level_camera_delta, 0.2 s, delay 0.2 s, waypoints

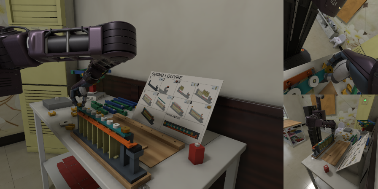R -264 216 709, -1 100 0, -95 0 32, 19, tips 13 22 105, 20 53 105, 5 55 106, -8 35 47, -18 34 43. Base. Camera 1143, 1 23 97, 100 -2 0

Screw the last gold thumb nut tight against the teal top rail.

R500500500500436500510t500495500i500506500m500505500r500499500l501499501 B500500500
